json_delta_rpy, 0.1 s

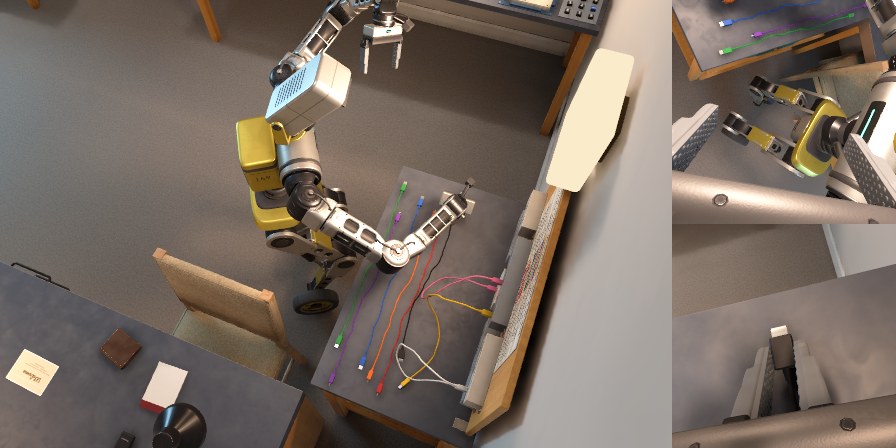R 567 -133 20, 32 51 -80, 85 -53 -1, 19. L 337 130 464, -20 -53 -82, -84 -34 43, 110. Base. Camera 133 -1011 1823, 0 43 -90, 98 -15 -8

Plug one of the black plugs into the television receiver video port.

{"right": {"position": {"x": -11.4, "y": -6.7, "z": 10.5}, "rotation": {"roll": -1.1, "pitch": 0.4, "yaw": -3.0}, "grip": 0.00}}
